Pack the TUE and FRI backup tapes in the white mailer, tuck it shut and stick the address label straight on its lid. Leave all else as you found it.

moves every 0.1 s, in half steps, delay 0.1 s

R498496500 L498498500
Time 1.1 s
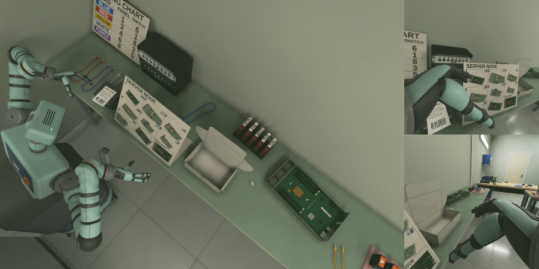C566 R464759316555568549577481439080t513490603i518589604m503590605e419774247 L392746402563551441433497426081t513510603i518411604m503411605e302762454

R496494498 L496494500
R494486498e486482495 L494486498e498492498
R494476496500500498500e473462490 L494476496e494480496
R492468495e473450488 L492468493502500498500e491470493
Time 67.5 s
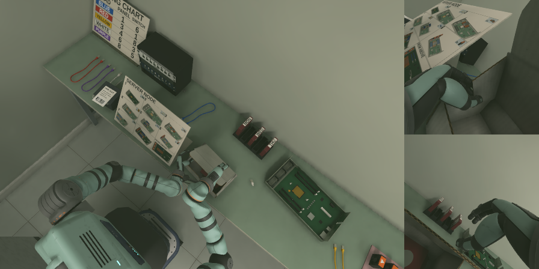C566 R549762318537587534564450559044t513511604i518568605m503568605e548764227 L521801348581519555556500417007t513471604i517450605m503451605e430777316

Lt500496500i500503500m500505500
Li500503500m500505500
Lt500501500i500504500m500500499
Li500504500m500499499
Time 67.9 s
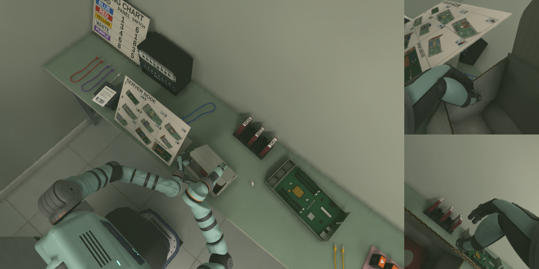C566 R549762318537587534564450559044t513511604i518568605m503568605e548764227 L521801348581519555556500417001t513468605i517454605m503455606e430777316

Li500504501
Lt501493498i500502499m500503499
Lt502482494i500507496m501507498
Lt503474488i499513492m501509496
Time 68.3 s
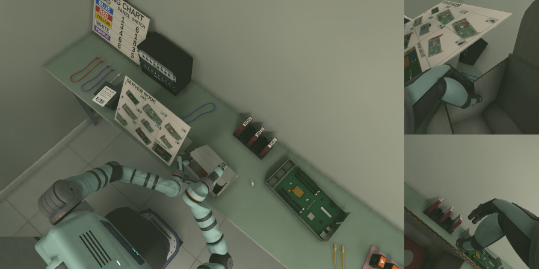C566 R549762318537587534564450559044t513511604i518568605m503568605e548764227 L521801348581519555556500417002t513470604i517456606m503455605e430777316

Lt503474488i499515492m501508496
Lm500509496
Lt502476488
hold
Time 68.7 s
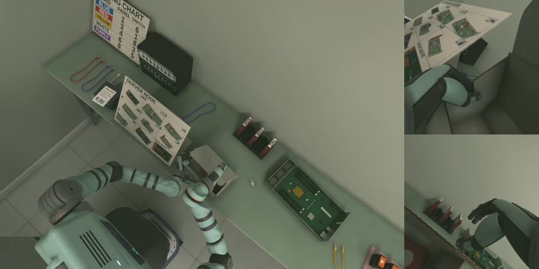C566 R549762318537587534564450559044t513511604i518568605m503568605e548764227 L521800348581519555556500417000t513466604i516456604m503457605e430777316

Lm501509495
R497498497
R490506493500496500500
R483516489500492500500
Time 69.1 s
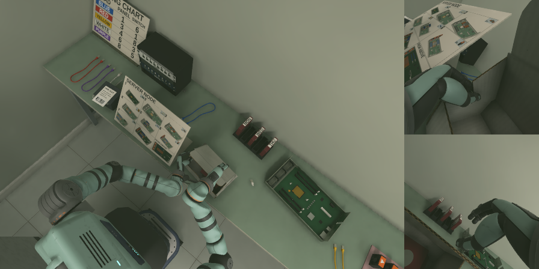C566 R549762318536587534564450559044t513511604i518568605m503568605e548764227 L521800348581519555556501417000t512466604i515456604m501457605e430777316

R480520487
R483524486500496500500e504506484
R485526489
R488530489t501495500 L499496499
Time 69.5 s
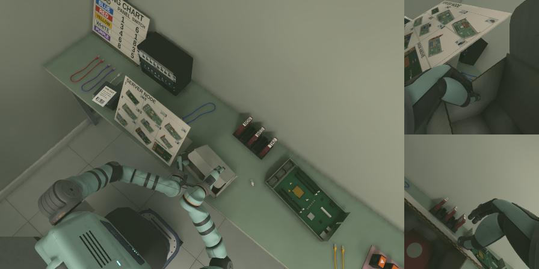C566 R545767315535587535561450561039t512516604i518568605m503568605e549766223 L521801348581519555556501417000t511466604i515456604m501457605e430777316

R490532490t501493501
R491532492t501490501 L499496499499500499500
R494522495t501488501
Rt500486501
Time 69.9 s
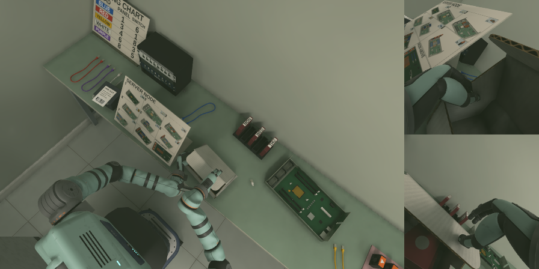C566 R544773313535587535561450561037t513518604i518568605m503568605e548768220 L521801348581519555556500417000t511466604i515456604m501457605e430777316

Rt500486501
Rt500487500
Rt500488500
hold
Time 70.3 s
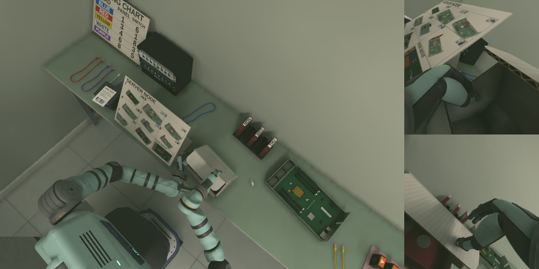C566 R543773313535587535561450562045t513510605i518568605m503568605e548768220 L521801348581519555556500417000t511466604i515456604m501457605e430777316

hold
Rt499494500
hold
Rt499497500
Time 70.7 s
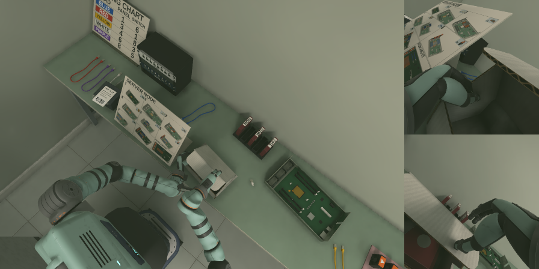C566 R543773313535587535561451562049t513506605i518568605m503568605e547768220 L521801348581519555556500417000t511466604i515456604m501457605e430777316

R501510501t499498500
R504526504t499500500
R509534508e507494498 Lt504476488i501514493m503510494
R513534512499500501500t499501499e509490503
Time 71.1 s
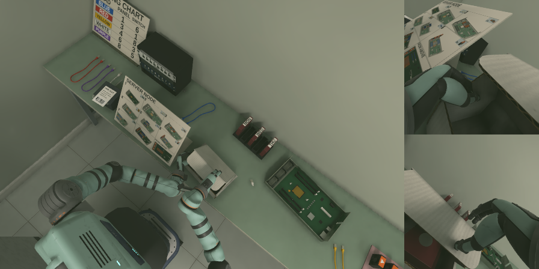C566 R544778314535587535561451562048t512507605i518568605m503568605e548768219 L521801348581519555556500417000t511466604i516456604m502457605e430777316

R518528516496500504500t500501499
R520524519493500507500t500502500i500497500m500498500 L499494499500500500500
R522522523489500509500t501513500i500491499m500495499 Lt502476488i498513494
R522522523488500510500t502522498i500486498m500492498
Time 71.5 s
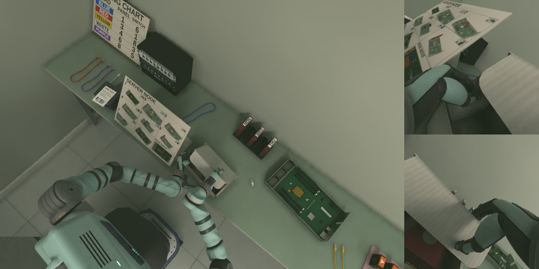C566 R548784319530590530564457564046t511508604i518566605m503567605e549766222 L521800348581519555556500417000t513466604i519457604m504457605e430777316

R516516515492500509500t502517499i500490499m500495499
R507508507t502511499m500496500
Rt501505499i500495500
R500504500499500501500t501501500i500497500m500499501
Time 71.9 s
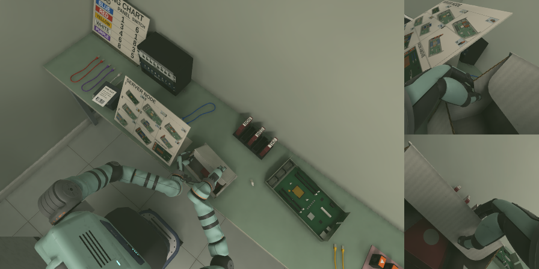C566 R551785321527592527565462565034t512515604i518562605m503562604e549765224 L521801348581519555556500417000t514467604i523458604m504457604e430777316

Rt501499500i500499500m500500501
Rt501498500i500500501m500501500
Rm500501500
Rt501499500
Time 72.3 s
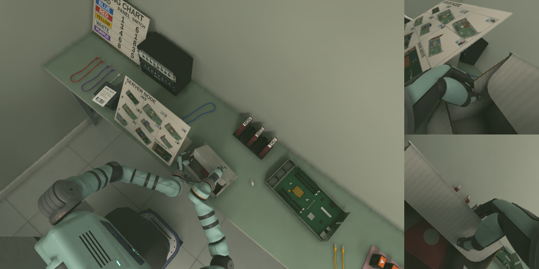C566 R551785321527593527565462566038t512512604i518564605m503563605e549764224 L521801348581519555556500417000t514467604i523458604m504457604e430777316

Rt501499500i500499499 Lt502475487
hold
Ri500500499 Lt503475487i494513493
hold
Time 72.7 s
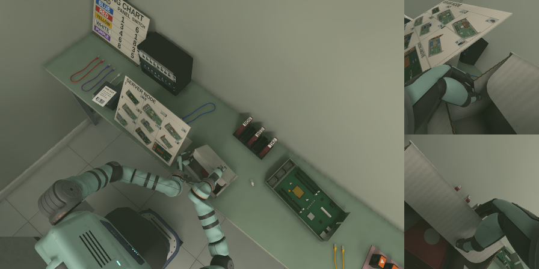C566 R551786321526593527565462566042t512510604i518564605m503564605e549765224 L521800348581519555556500417000t514467604i521457604m504457604e430777316

Lt502480491i495513494m500508496
Rt500501500 Lt501492497i502505498m500503498
Lt501501500i504500500m500500499
Rt500500501 Lt500501500i501499500m500499500
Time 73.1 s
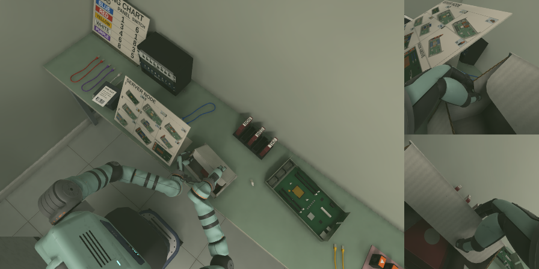C566 R551786321526593527565463566042t512509604i518565605m503564605e549765224 L521800348581519555556500417000t514468604i521456605m504457604e430777316

Lt500502500i501498500m500498501
Rt500501500 Lt500502500i502498500m500497501
Lt500505500i501494500m500493500
Rt500506499i500497500 Lt500506500i499493500m500492500
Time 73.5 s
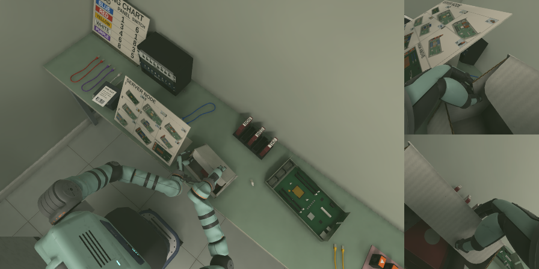C566 R550786321526593526565463566044t512508605i518565605m503564605e549765224 L521800348581519555556500417006t513471604i523453605m504453605e430777316

Lt499504500i497494500
Rt500504500i500498500 Lm499497500
Rt499503500i500499500 L497498497i497498500m499499500
Rt499502500 L481492482
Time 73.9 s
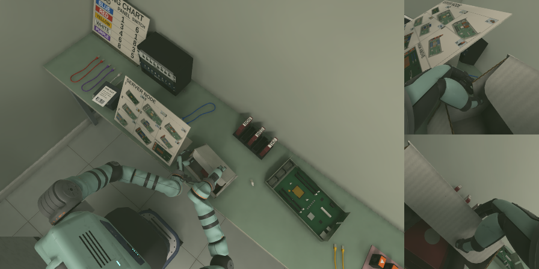C566 R550786321526593527565463566043t512509604i518565605m503565605e549765224 L521800348581519555556500417015t513475604i519447605m504447605e430777316

Rt500502500 L462484464t500502500i498497500m500497500
L443480452t500503500i499497500e449516493
R498500496t500502500 L430476446m500497500e439518489
R493512490500504500500 L422474440e431522480
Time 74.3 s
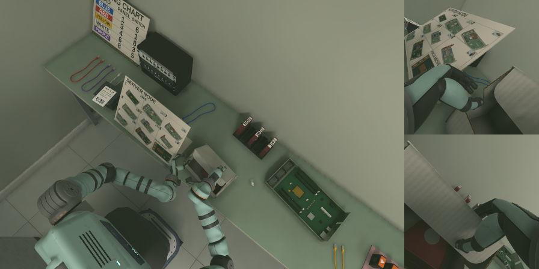C566 R550786321526593527565463566044t513508604i518565605m503565605e549765224 L510797338581520555556500417021t512477604i518444605m503444605e419781314

R488528483500506500500i500499500 L423476442e433522473
R485536481t500502500 L451484462
R487538482500504500500m500499500e491514489 L483492486
R495528490t500506500i500498500
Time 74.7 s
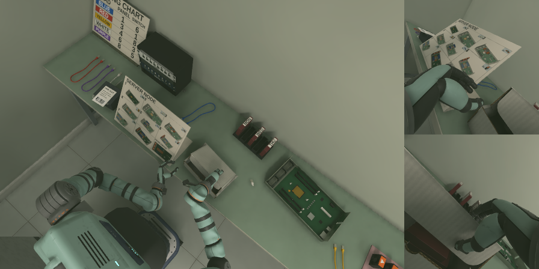C566 R547792317528593526567462563047t512506604i518565605m504566605e547768221 L499793330581519555556500417022t512478604i518444605m503443605e409784311

R501514496t500510500i500497500m500497500
Rt500512500i499496500
hold
Rt499509500m500496500
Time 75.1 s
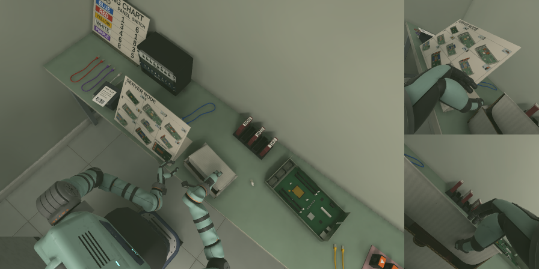C566 R547794317528592526568462563044t513509605i518564605m504566605e547769221 L499793330581519555556500417022t512478604i518444605m503443605e409784311

Rt499508499
Rt499506499i500497500m500497500 L501498499
Rt499504500i500498500 L503498497
Rt499503500i500499500m500498500 L503498497
Rt500503500
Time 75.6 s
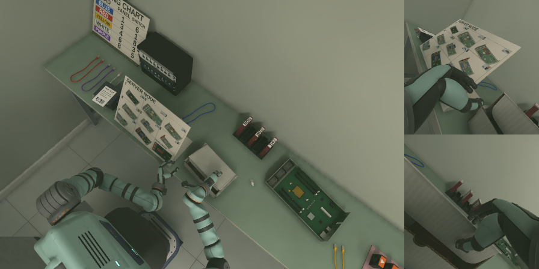C566 R547794317528592526568462563044t512508605i518564605m504565605e547769221 L499794330581519555556500417022t512478604i518444605m503443605e410784310

Rt500503500i499500500
hold
hold
Rt500507500i500498500
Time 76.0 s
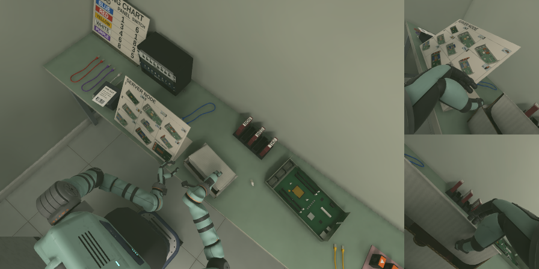C566 R547794317528592526568462563045t512507605i517565605m504565605e547769221 L499794330581519555556500417022t512478604i518444605m503443605e410784310

L496496502501500501500t500502500i500497500m500498500
R493510490t500502500i500499500m500499500 L468494525512498508500t500503500m500497500
R482518481t500499500i500501500m500501500 L437492550522496515500
R477520475t500498500i500501500 L417488562526498519500e424468541
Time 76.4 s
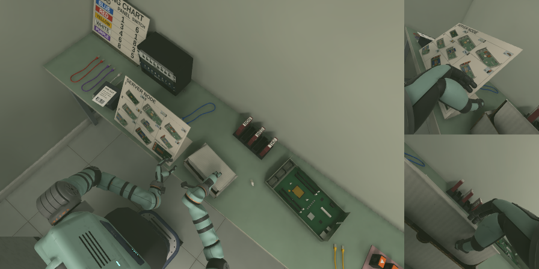C566 R546796316528593526568462563047t512507605i518566605m504568606e546769220 L495793334580519557557507418026t512480604i518441605m503441605e407783312

R472520474t500498500i500501500m500499500 L413484564525498520500e422458545
R474524475t500497500i500501500m500500499 L413480561523498522500e422452542
R478528480t500497500i500502500m500501500 L414474559525500523500e424444541
R487526485t500499500i499502500 L416472558523502525500e425432539
